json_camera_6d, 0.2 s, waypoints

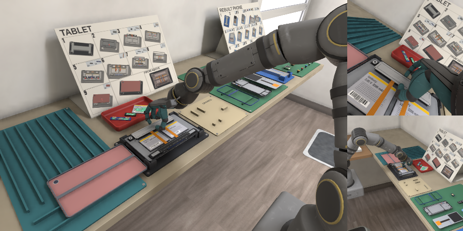R -64 35 695, -26 90 35, -70 -43 57, 14, tips 15 20 91, 14 56 92, 6 38 52. Base. Camera 1303, 4 -82 -57
{"arm": {"position": [-0.064, 0.035, 0.695], "rotation": [-0.664, 0.100, -0.741, -0.701, -0.429, 0.570], "gripper": 0.014, "thumb": [0.015, 0.020, 0.091], "index": [0.014, 0.056, 0.092], "middle": [0.006, 0.038, 0.052]}, "base": [0.000, 0.000, 0.000]}

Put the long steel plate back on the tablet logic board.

{"arm": {"position": [-0.064, 0.042, 0.699], "rotation": [-0.664, 0.100, -0.741, -0.701, -0.426, 0.571], "gripper": 0.000, "thumb": [0.015, 0.032, 0.086], "index": [0.017, 0.042, 0.086], "middle": [0.006, 0.037, 0.053]}, "base": [0.000, 0.000, 0.000]}
